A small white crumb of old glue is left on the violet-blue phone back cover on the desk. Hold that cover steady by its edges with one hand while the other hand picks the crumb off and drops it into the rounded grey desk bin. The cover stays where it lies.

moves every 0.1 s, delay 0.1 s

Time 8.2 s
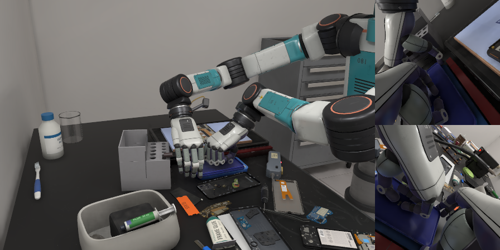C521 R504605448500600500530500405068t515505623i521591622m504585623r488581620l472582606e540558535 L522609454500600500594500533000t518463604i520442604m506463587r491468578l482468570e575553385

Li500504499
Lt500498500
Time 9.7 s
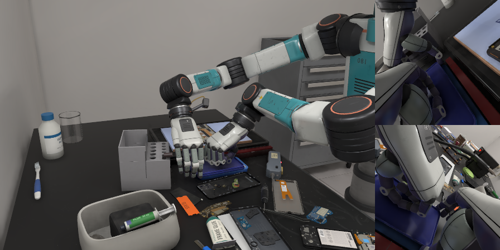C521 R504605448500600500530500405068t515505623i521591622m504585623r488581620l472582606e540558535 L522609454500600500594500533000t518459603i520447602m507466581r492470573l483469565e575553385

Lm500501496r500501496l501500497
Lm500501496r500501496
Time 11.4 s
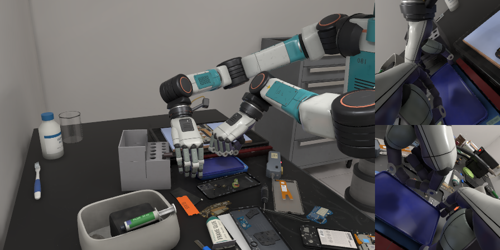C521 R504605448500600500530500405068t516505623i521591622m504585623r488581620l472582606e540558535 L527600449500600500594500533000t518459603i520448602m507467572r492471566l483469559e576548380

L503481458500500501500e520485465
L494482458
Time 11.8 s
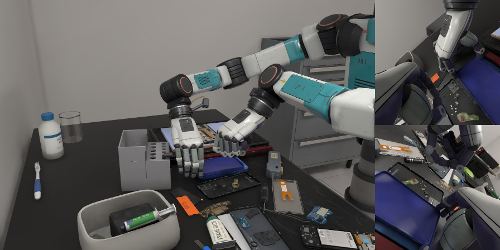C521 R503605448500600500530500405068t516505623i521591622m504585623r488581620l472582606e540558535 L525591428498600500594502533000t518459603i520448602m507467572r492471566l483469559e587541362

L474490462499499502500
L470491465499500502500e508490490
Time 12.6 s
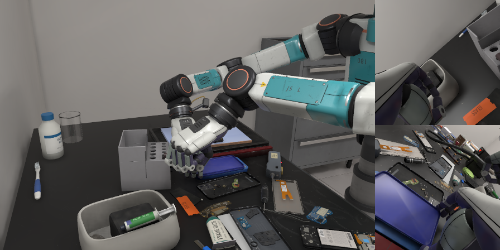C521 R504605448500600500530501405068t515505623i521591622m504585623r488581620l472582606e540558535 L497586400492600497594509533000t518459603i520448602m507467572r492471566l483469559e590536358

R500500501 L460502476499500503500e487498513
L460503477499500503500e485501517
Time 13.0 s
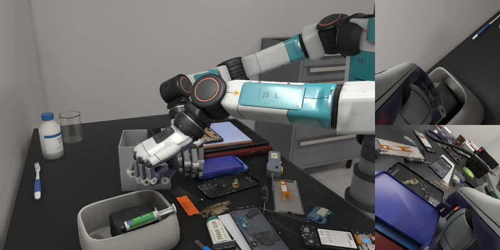C521 R504605448500600500530500405068t515505623i521591622m504585623r488581620l472582606e540558535 L477588388488599496593513533000t518459603i520448602m507467572r492471566l483469559e582536366

R500500500 L464508481499500503500e480505527
L469507484499500503500e483504528
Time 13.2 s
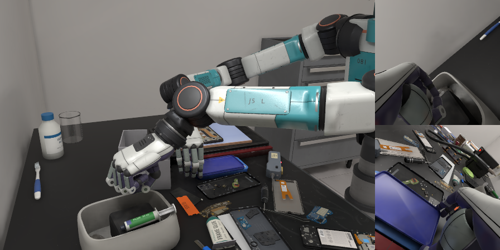C521 R503605448500600500530501405068t515505623i521591622m504585623r488581620l472582606e540558535 L468589383486599495593514533000t518459603i520448602m507467572r492471566l483469559e578537372

Rt500511499 L476506488499500503500
L483506492
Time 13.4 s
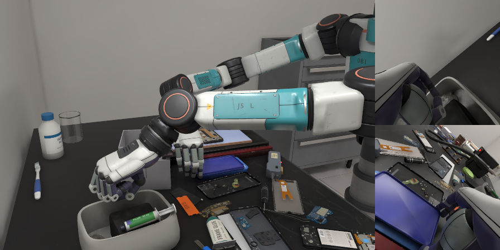C521 R504605448500600500530500405068t515505623i521591622m504585623r488581620l472582606e540558535 L464590380485599495593516533000t518459603i520448602m507467572r492471566l483469559e576537375

L491504497
L497501500
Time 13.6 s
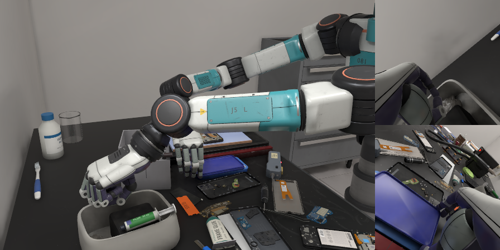C521 R503605448500600500530500405068t515505623i521591622m504585623r488581620l472582606e540558535 L460592379484599495593517533000t518459603i520448602m507467572r492471566l483469559e573538382

hold
hold
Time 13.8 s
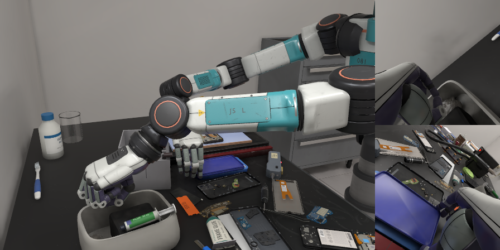C521 R504605448500600500530500405068t515505623i521591622m504585623r488581620l472582606e540558535 L460592378484599495593517533000t518459603i520448602m507467572r492471566l483469559e572538382

hold
L500500501
L499500502
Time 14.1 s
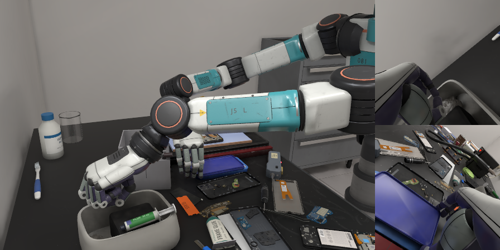C521 R504605448500600500530500405068t515505623i521591622m504585623r488581620l472582606e540558535 L461592378484599494593517533000t518459603i520448602m507467572r492471566l483469559e573538382

hold
hold
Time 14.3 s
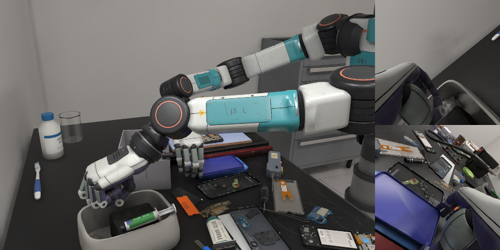C521 R504605448500600500530500405068t515505623i521591622m504585623r488581620l472582606e540558535 L460592379484599494593517533000t518459603i520448602m507467572r492471566l483469559e572538382

hold
Lt500498499i500501500m500499503r500500501l501500504
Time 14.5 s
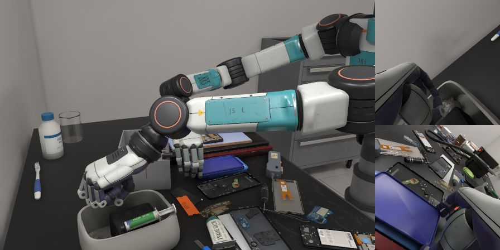C521 R503605448500600500530500405068t515505623i521591622m504585623r488581620l472582606e540558535 L460592379484599494593517533000t518459603i520448602m507467572r492471566l483469559e572538382

R501500499 Lt500501500i500498501m500498505r500500505l500500505
Lt500503500i499496501m500498509r500500506l500500504
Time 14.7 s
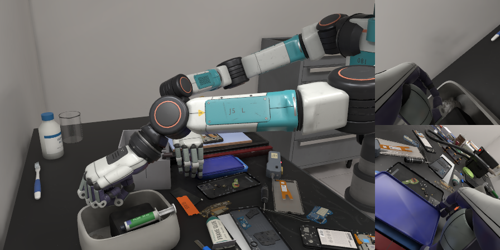C521 R503605448500600500530500405068t515505623i521591622m504585623r488581620l472582606e540558535 L460592379484599494593517533000t518459603i520448602m507467574r492471568l483469560e572538382

Lt500506501i499493502m500498506r500500505l500500506
Lt500509500i499492502r500499503l500500505
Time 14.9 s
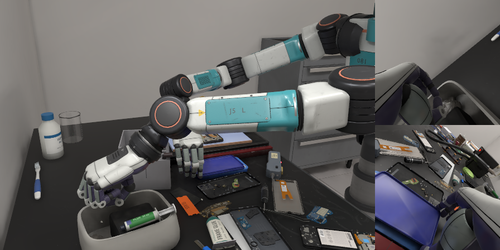C521 R504605448500600501530501405068t515505623i521591622m504585623r488581620l472582606e540558535 L460592379484599494593517533000t518461603i519445603m507465579r492471572l483469563e572538382

Lt500509502i499492502m500499503r500499503l500500505
Lt500505501i499495501r500499503
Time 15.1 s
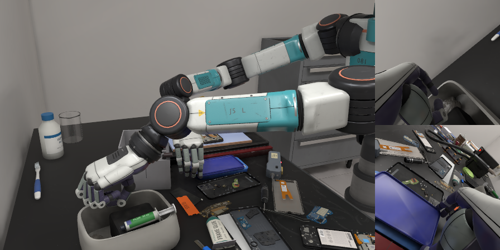C521 R504605448500600500530500405068t515505623i521591622m504585623r488581620l472582606e540558535 L460592379484599494593517533000t518465604i519441604m507464581r492471574l482469566e572538382

Lt500501500l500499502
Rt501508499i499489501 L500499500t500500499i500498500m499500502r499499502l500499502
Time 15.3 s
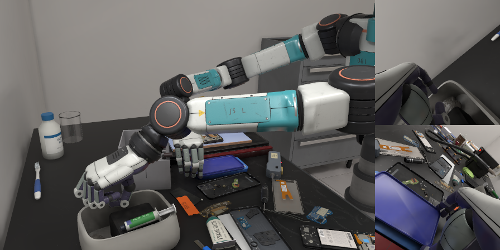C521 R504605448500600500530500405068t515505623i521591622m504585623r488581620l472582606e540558535 L460592379484599494593517533005t518470605i518436605m507464583r492470577l482469568e572538382

Rt500503500i500496501 L500495500t499504499i499495500
Rt500499500i500501500 L501489501t499507500i499492500m500500502l500499502
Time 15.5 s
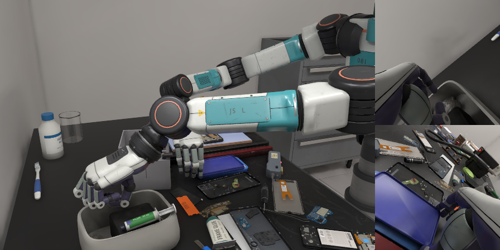C521 R504605448500600500530500405068t515505623i521591622m504585623r488581620l472582606e540558535 L460592379484599494593517533005t518470604i518436605m507464584r492469578l482469569e572538382

Rm500501500r500501500l500501500 L502484501t499509501i498490500m500500502
Rt500499500m500502500r500502500l500502500 L502481501t499510503i499490500
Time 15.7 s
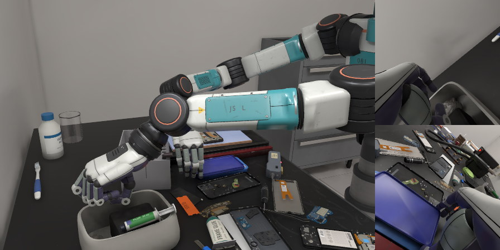C521 R504605448500600500530500405069t515504623i521593622m504585623r488581620l472582606e540558535 L460590379484599494593517533011t517474604i517431605m506464585r491469578l482468570e573537381

Rt500499500i500501500 L504480501t498511505i498490505
R500499501t500497499i500503499m500504500r500504500l500503499 L505480501
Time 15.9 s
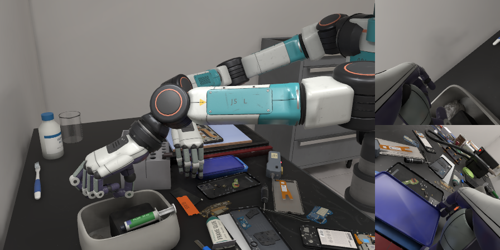C521 R504605448500600500530500405071t514503623i521593622m504586623r488582620l472583606e540558535 L461585379484599494593517533023t516481606i516423605m506464586r491469579l482468570e574535379

R500496501t500494499i500505499m500508500r500509500l500507498 L507480502
R500490500t501500500i499500500m500504500r500507500 L509481503
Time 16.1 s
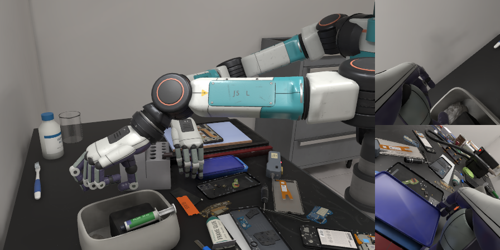C521 R503605448500600501530500405075t515501622i521595622m504588623r488584620l472585606e540558535 L462580379484599494593517533031t515487609i515418610m506464586r491469579l482468570e575533376

R501482500t500499500i500501500m500505500r500509500l500508497 L510481504
R501475501t500497500i500503499m500506500r500509500l500508497e496487504 L510484504e507489488
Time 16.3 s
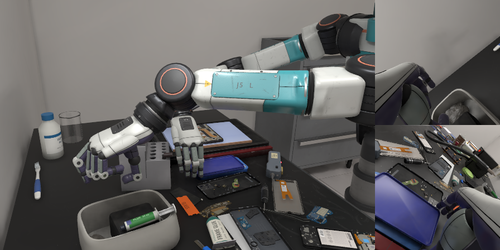C521 R504602448500600500530500405079t515500622i521596621m504592623r488590620l472590604e540557536 L464576381484598494593517533031t515487609i515418610m506464586r491469579l482468570e576531374

R500468506t500493500i500506498m500509500r500510500l500508496 L511487503
R501463512t500492500i500507498m500509500l500507497 L511488502
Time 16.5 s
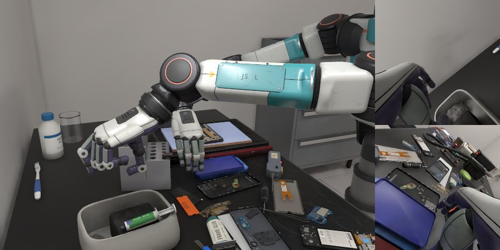C521 R504596449500600500530500405084t515498622i521598621m504596623r488597620l472595602e539553537 L466573381484598494593517533031t515487609i515418610m506464586r491469579l482468570e578529371

R501466514i500504499r500504500 L509491503
R501474514i500501500r500503500 L506494503500500500500
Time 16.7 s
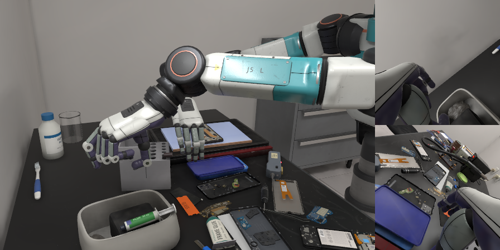C521 R504590451500600500530500405092t515494622i521602620m504601623r488601620l472599600e538551539 L468571382484598494593517533031t515487609i515418610m506464586r491469579l482468570e579528370

R500485509 L503497501
R501495504 L501498501
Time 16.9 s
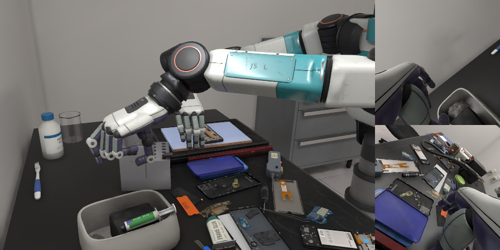C521 R504583454500600500530500405093t515491622i521603619m504603623r488603620l472601599e538549542 L470570382484598494593517533031t515487609i515418610m506464586r491469579l482468570e580528368

hold
R500500500
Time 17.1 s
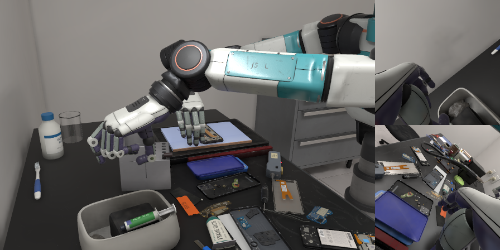C521 R504583455500600500530500405093t515491622i521603619m504603623r487604620l472601599e538549542 L470569382484598494593517533031t515487609i515418610m506464586r491469579l482468570e580528368

hold
hold
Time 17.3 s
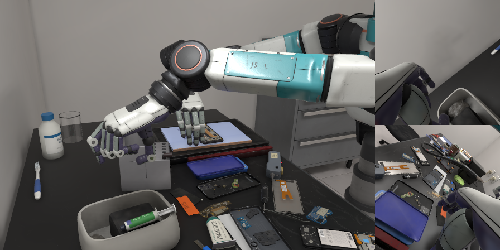C521 R504583455500600500530500405093t515491622i521603619m504603623r487604620l472601599e538549542 L470569382484598494593517533031t515487609i515418610m506464586r491469579l482468570e580528368

L501499499
hold
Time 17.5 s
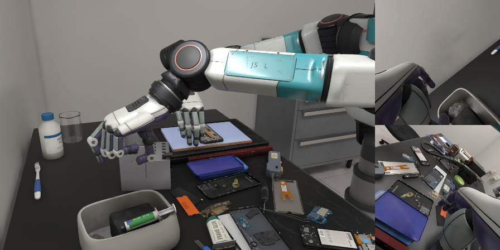C521 R504583455500600500530500405093t515491622i521603619m504603623r487604620l472601599e538549542 L470569382484598494593517533031t515487609i515418610m506464586r491469579l482468570e580528368

hold
hold
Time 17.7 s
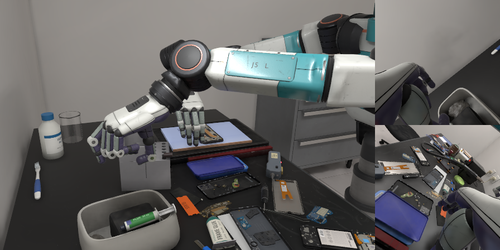C521 R504583455500600500530500405093t515491622i521603619m504603623r487604620l472601599e538549542 L470569382484598494593517533031t515487609i515418610m506464586r491469579l482468570e580528368

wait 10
L501499500
hold
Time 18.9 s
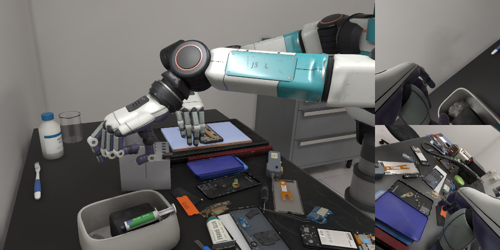C521 R504583455500600500530500405093t515491622i521603619m504603623r487604620l472601599e538549542 L470569382484599494593517533031t515487609i515418610m506464586r491469579l482468570e580528368

hold
L501499500
hold
hold
hold
hold
hold
hold
R501499500
hold
hold
hold
hold
hold
hold
hold
hold
hold
hold
hold
hold
hold
hold
hold
hold
hold
hold
hold
hold
hold
hold
hold
R501499500
R500500500 L500500500
R500500499 L500500499
hold
hold
hold
hold
hold
hold
hold
hold
hold
hold
hold
hold
hold
hold
hold
hold
hold
hold
hold
hold
hold
hold
hold
hold
hold
hold
hold
R501499501
hold
L500500500
L499500501
hold
hold
hold
hold
L501499499
hold
hold
hold
hold
hold
hold
hold
hold
hold
hold
hold
hold
hold
hold
hold
hold
hold
hold
hold
R501499500
hold
R500500499 L500500499
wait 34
R501499501
L501499501
L500500501
hold
L500499501
hold
hold
L501499499
done
